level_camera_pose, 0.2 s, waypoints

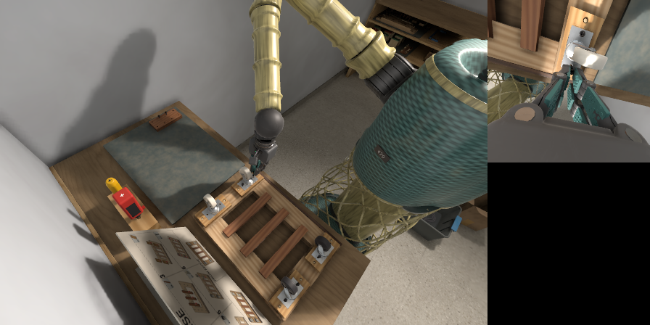R 108 699 474, -1 100 -1, -70 0 72, 8. Base. Camera 1652, 6 81 58, 100 -8 0
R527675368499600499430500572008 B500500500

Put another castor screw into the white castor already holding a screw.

R527676368499600499430500572000
